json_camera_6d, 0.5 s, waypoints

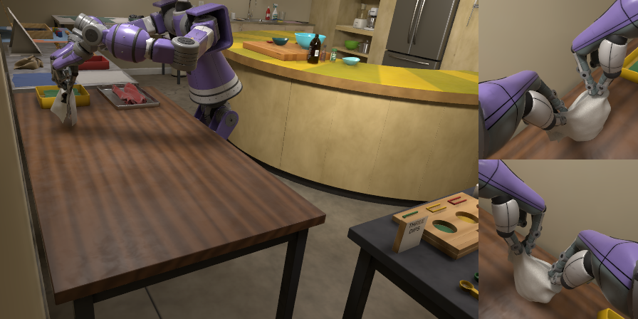R -638 -293 1404, 2 97 25, -75 18 -63, 0, tips 15 40 125, 24 47 125, 6 53 125, -10 42 57. L -601 -258 1337, -16 81 57, 97 1 26, 0, tips 15 -40 125, 25 -53 126, 7 -55 124, -11 -43 55. Base. Camera 1409, 8 -91 -41
{"right": {"position": [-0.638, -0.293, 1.404], "rotation": [0.659, 0.178, -0.730, -0.752, 0.181, -0.634], "gripper": 0.000, "thumb": [0.015, 0.040, 0.125], "index": [0.024, 0.047, 0.125], "middle": [0.006, 0.053, 0.125], "ring": [-0.010, 0.042, 0.057]}, "left": {"position": [-0.601, -0.258, 1.337], "rotation": [-0.203, -0.589, 0.782, 0.966, 0.010, 0.258], "gripper": 0.000, "thumb": [0.015, -0.040, 0.125], "index": [0.025, -0.053, 0.126], "middle": [0.007, -0.055, 0.124], "ring": [-0.011, -0.043, 0.055]}, "base": [0.000, 0.000, 0.000]}

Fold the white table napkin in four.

{"right": {"position": [-0.605, -0.240, 1.442], "rotation": [0.677, 0.193, -0.710, -0.734, 0.115, -0.669], "gripper": 0.000, "thumb": [0.015, 0.050, 0.121], "index": [0.023, 0.044, 0.124], "middle": [0.006, 0.048, 0.123], "ring": [-0.010, 0.042, 0.057]}, "left": {"position": [-0.566, -0.206, 1.374], "rotation": [-0.195, -0.572, 0.797, 0.956, 0.073, 0.286], "gripper": 0.000, "thumb": [0.017, -0.053, 0.121], "index": [0.022, -0.046, 0.124], "middle": [0.006, -0.052, 0.123], "ring": [-0.010, -0.043, 0.056]}, "base": [0.000, 0.000, 0.000]}
